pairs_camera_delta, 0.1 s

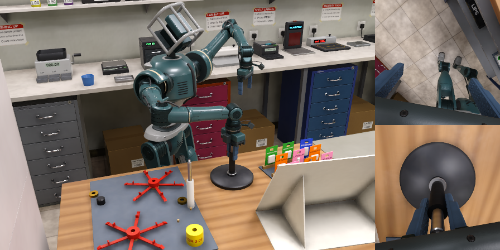R 197 134 1571, 3 91 42, 53 34 -78, 27. L 317 -197 1970, 3 91 42, -53 37 -76, 110. Base. Camera 907, -3 -91 -42

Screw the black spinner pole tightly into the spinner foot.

R: position x=+0 y=+0 z=-1 rotation rx=+0.1 ry=+1.8 rz=+0.8 grip=+13 | L: position x=+0 y=+0 z=+0 | base forward=+0 left=+0 turn_left=+0.0
